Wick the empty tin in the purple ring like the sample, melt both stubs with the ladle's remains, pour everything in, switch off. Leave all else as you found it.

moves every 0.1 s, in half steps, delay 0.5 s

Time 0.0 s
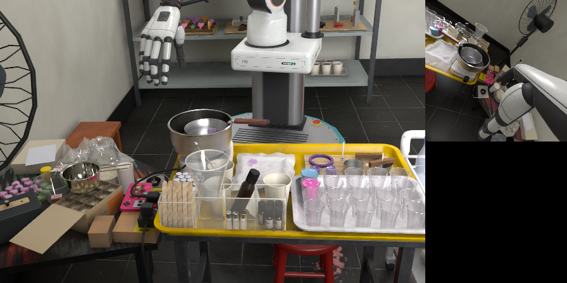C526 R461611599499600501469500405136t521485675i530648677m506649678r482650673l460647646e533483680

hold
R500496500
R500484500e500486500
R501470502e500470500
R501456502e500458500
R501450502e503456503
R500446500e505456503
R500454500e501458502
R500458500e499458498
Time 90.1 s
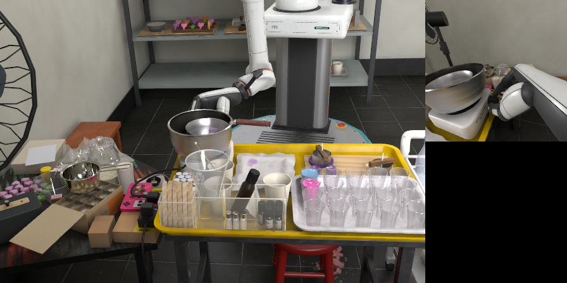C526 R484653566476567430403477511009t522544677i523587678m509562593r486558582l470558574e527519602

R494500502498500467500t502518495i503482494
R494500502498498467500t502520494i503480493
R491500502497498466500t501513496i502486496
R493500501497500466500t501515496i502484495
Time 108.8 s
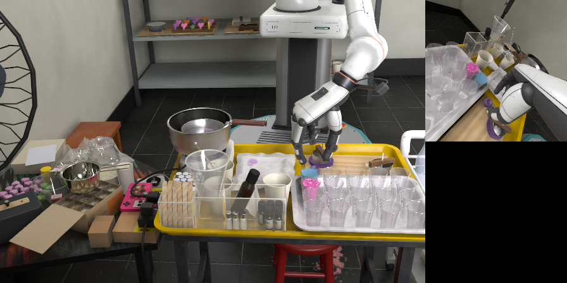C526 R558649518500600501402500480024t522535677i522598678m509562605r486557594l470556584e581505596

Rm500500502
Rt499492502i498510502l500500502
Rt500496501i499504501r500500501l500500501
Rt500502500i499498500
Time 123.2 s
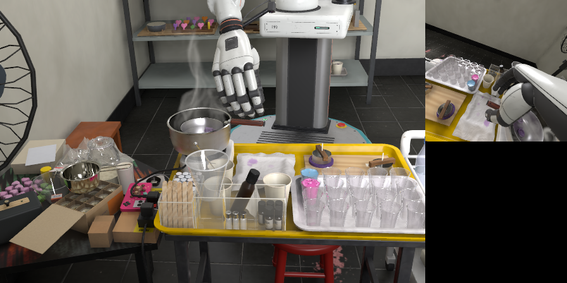C526 R522614531529596494481500402060t521526677i530607678m506607678r482608673l461611655e539474625

hold
hold
hold
hold
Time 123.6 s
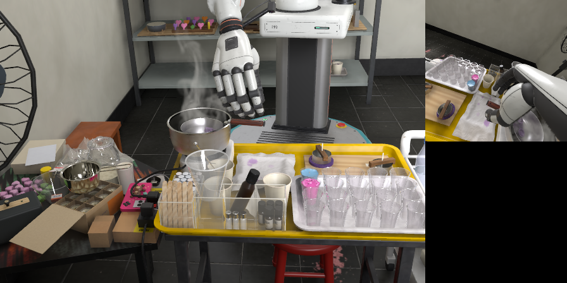C526 R522614531529596494481500402060t521526677i530607678m506607678r482608673l461611655e539474625

hold
hold
hold
hold
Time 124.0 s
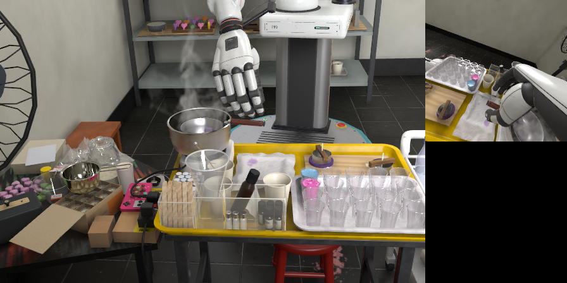C526 R522614531529596494481500402060t521526677i530607678m506607678r482608673l461611655e539474625

hold
hold
hold
hold
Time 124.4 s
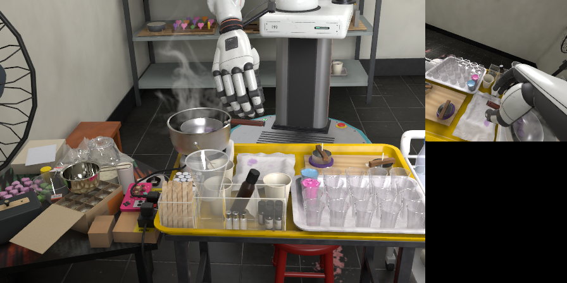C526 R522614531529596494481500402060t521526677i530607678m506607678r482608673l461611655e539474625

hold
hold
hold
hold
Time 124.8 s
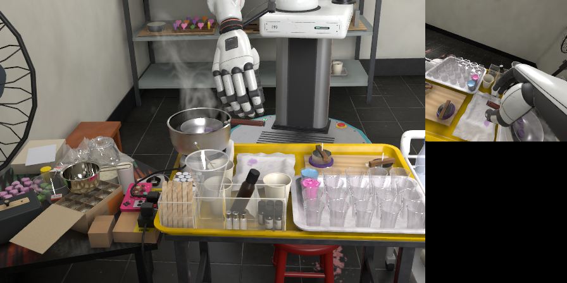C526 R522614531529596494481500402060t521526677i530607678m506607678r482608673l461611655e539474625

hold
hold
hold
hold
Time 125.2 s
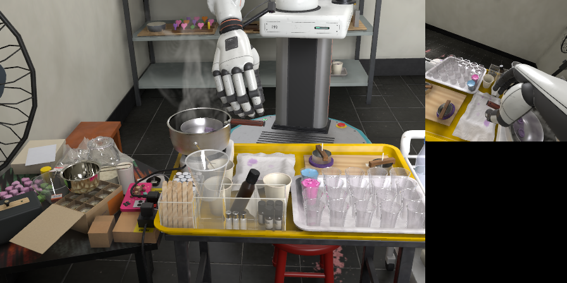C526 R522614531529596494481500402060t521526677i530607678m506607678r482608673l461611655e539474625

hold
hold
hold
hold
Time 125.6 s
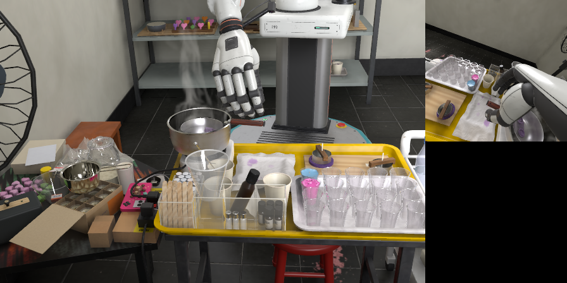C526 R522614531529596494481500402060t521526677i530607678m506607678r482608673l461611655e539474625

hold
hold
hold
hold
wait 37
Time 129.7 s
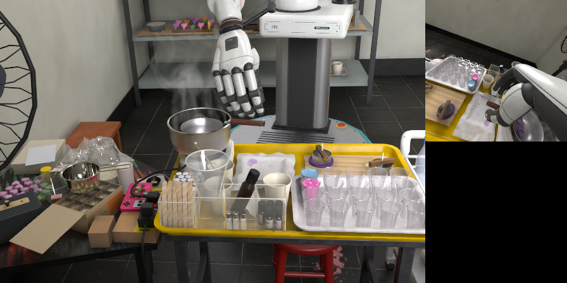C526 R522614531529596494481500402060t521526677i530607678m506607678r482608673l461611655e539474625

hold
hold
hold
hold
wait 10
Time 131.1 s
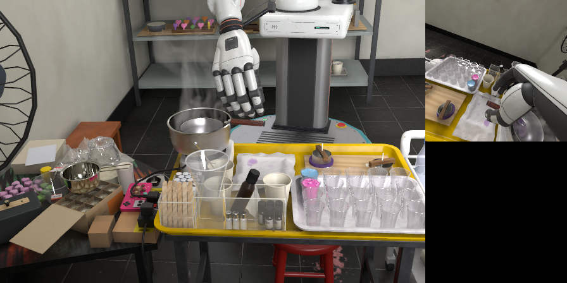C526 R522614531529596494481500402060t521526677i530607678m506607678r482608673l461611655e539474625

hold
hold
hold
hold
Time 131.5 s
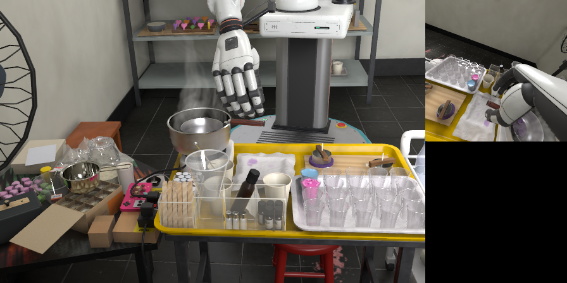C526 R522614531529596494481500402060t521526677i530607678m506607678r482608673l461611655e539474625

hold
hold
hold
hold
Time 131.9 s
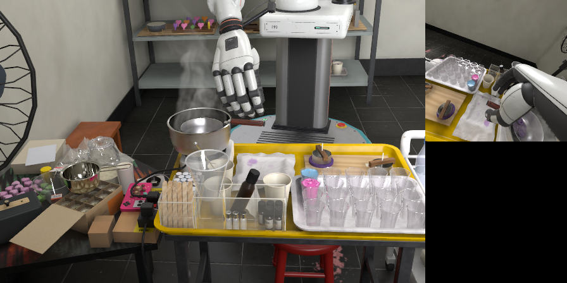C526 R522614531529596494481500402060t521526677i530607678m506607678r482608673l461611655e539474625

hold
hold
hold
hold
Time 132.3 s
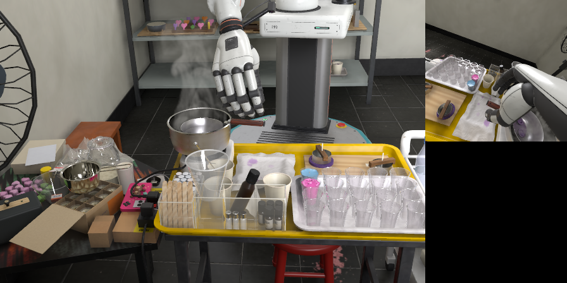C526 R522614531529596494481500402060t521526677i530607678m506607678r482608673l461611655e539474625

hold
hold
hold
hold
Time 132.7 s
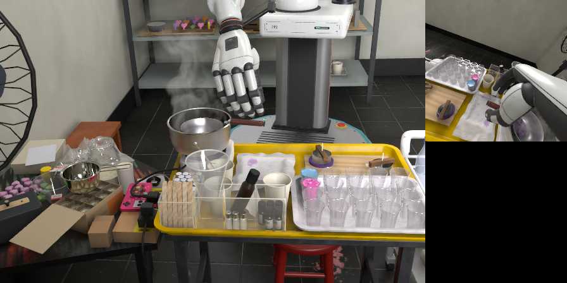C526 R522614531529596494481500402060t521526677i530607678m506607678r482608673l461611655e539474625

hold
hold
hold
hold
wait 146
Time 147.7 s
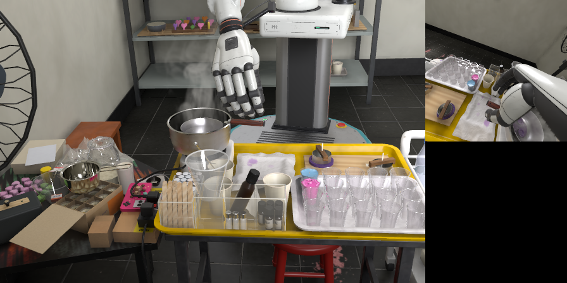C526 R522614531529596494481500402060t521526677i530607678m506607678r482608673l461611655e539474625

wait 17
R497502503t500501500m500499499
R484516503t500506500i500495500m500493499r500494500l500495500
R471530504t500512500i500489500m500488500r500488500l500489500
R473534502499502498500t500512500i500489500m500489500r500488500l500489500
R482528500t500509500i500489500m500496500r500495500l500490500
R493524501t500503500i500496500m500496500r500495500l500495500
R497520500t500498500i500501500m500499500r500497500l500497500
R498520501t500508498i500497499m500496499
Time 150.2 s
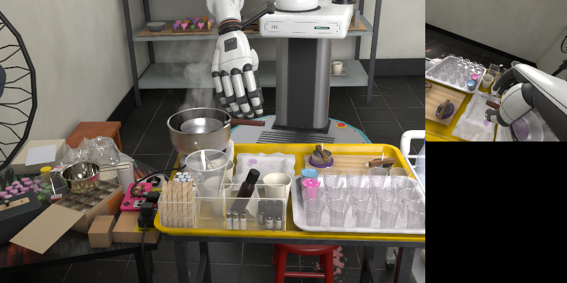C526 R521615531529596494481500402057t522528677i530607678m506605678r482607673l461610655e538475624

R498518501t500502500i500498500m500498500
R500512503t500509498i500495499m500498499
Rt501517495i500491498m500495499
Rt500497501i500500501m500500501
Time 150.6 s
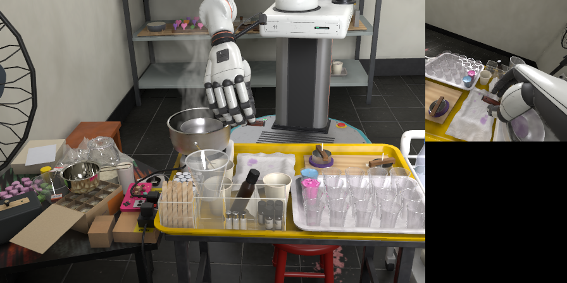C526 R517622531530595494480500402034t522540677i530593678m506596678r482596673l461597655e534480621

Rm500501501
Rt499488503i500504501
Rt500495501i500502500
Rt500501500i500498500m500499500r500499500l500498500
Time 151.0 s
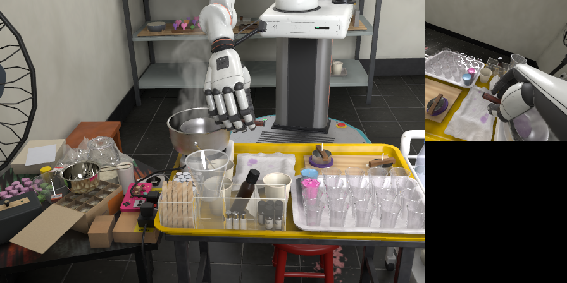C526 R516626531529595494480500402027t522543676i530592677m506592677r482593673l461596655e533483619

Rt500507500i500495500m500495500r500495500l500494500
Ri500495500
Rt500502500i500499500m500499500r500495500l500495500
Rt500504499i500497500m500499500
